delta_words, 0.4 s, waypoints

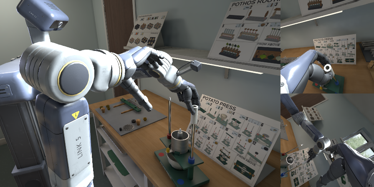R 15 136 400, 57 71 41, 13 -58 80, 96, tips 15 -12 123, 21 106 124, 4 106 125, -13 107 122, -28 104 102. L 187 308 594, 30 94 -18, -53 1 -85, 18, tips 15 -29 124, 24 -62 125, 6 -63 126, -10 -43 56, -22 -41 51. Base. Camera 675, -2 37 93, 100 6 0

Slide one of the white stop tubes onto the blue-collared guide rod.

R right 0 L down 117 tipaway 0 close 15t500493498i499504499m500505498r500501500l501501501 B500500500
